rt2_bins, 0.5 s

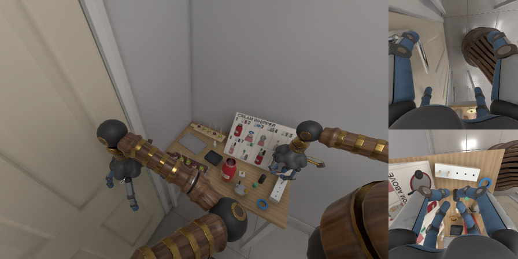R 435 -521 140, 0 1 -100, -1 100 1, 30, tips 0 -25 179, 25 0 178, 0 25 179, -25 0 178. L 470 160 221, 0 0 -100, 0 -100 0, 195, tips 0 110 179, 110 0 179, 0 -110 179, -110 0 179. Base. Camera 116 -21 810, 72 -13 -68, -19 -98 0

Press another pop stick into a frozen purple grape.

0 113 97 106 127 127 125 216 128 128 128 128 128 128 128 128 128 128 128 128 128 128 128 128 128 128 0 128 128 128 128 128 128 128 128 128 128 128 128 128 128 128
